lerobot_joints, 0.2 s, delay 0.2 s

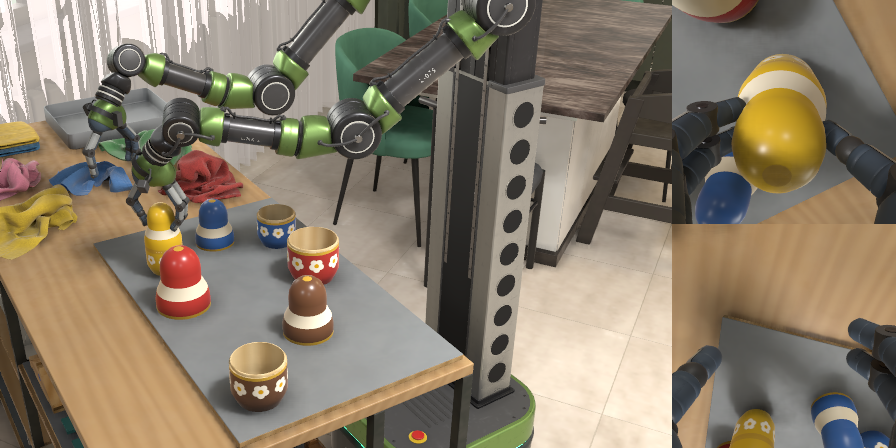R joints 13 35 79 21 -80 150, 713 -332 172, 0 0 -100, -94 -34 0, 89, tips 0 -54 146, 12 53 147, -12 53 147. L joints -24 43 60 14 -65 158, 708 -77 136, -1 1 -100, 72 -69 -2, 48, tips 0 31 144, 12 -34 146, -12 -34 147. Torso joints 655. Base. Camera 1257 1468 977, -48 -74 -47, -84 54 0
{"right_j1.pos": 13.5, "right_j2.pos": 35.4, "right_j3.pos": 78.9, "right_j4.pos": 21.1, "right_j5.pos": -79.7, "right_j6.pos": 149.7, "right_grip.pos": 71, "right_thumb_x.pos": 0.0, "right_thumb_y.pos": -53.9, "right_thumb_z.pos": 145.6, "right_index_x.pos": 11.5, "right_index_y.pos": 52.6, "right_index_z.pos": 146.9, "right_middle_x.pos": -11.5, "right_middle_y.pos": 52.7, "right_middle_z.pos": 146.7, "left_j1.pos": -23.6, "left_j2.pos": 42.8, "left_j3.pos": 59.6, "left_j4.pos": 13.8, "left_j5.pos": -65.4, "left_j6.pos": 158.4, "left_grip.pos": 38, "left_thumb_x.pos": 0.0, "left_thumb_y.pos": 31.3, "left_thumb_z.pos": 143.7, "left_index_x.pos": 11.5, "left_index_y.pos": -33.7, "left_index_z.pos": 146.1, "left_middle_x.pos": -11.5, "left_middle_y.pos": -34.0, "left_middle_z.pos": 146.5, "t1.pos": 655.1, "forward.pos": 0.0, "left.pos": 0.0, "turn_left.pos": 0.0}

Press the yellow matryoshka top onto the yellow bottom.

{"right_j1.pos": 13.5, "right_j2.pos": 35.4, "right_j3.pos": 78.7, "right_j4.pos": 21.1, "right_j5.pos": -79.6, "right_j6.pos": 149.6, "right_grip.pos": 71, "right_thumb_x.pos": 0.0, "right_thumb_y.pos": -53.4, "right_thumb_z.pos": 145.5, "right_index_x.pos": 11.5, "right_index_y.pos": 52.4, "right_index_z.pos": 146.7, "right_middle_x.pos": -11.5, "right_middle_y.pos": 53.2, "right_middle_z.pos": 146.5, "left_j1.pos": -23.0, "left_j2.pos": 28.2, "left_j3.pos": 91.8, "left_j4.pos": 13.4, "left_j5.pos": -82.9, "left_j6.pos": 161.4, "left_grip.pos": 26, "left_thumb_x.pos": 0.0, "left_thumb_y.pos": 3.3, "left_thumb_z.pos": 134.4, "left_index_x.pos": 11.5, "left_index_y.pos": -8.0, "left_index_z.pos": 139.5, "left_middle_x.pos": -11.5, "left_middle_y.pos": -7.3, "left_middle_z.pos": 139.7, "t1.pos": 655.8, "forward.pos": -0.2, "left.pos": 0.2, "turn_left.pos": 0.0}
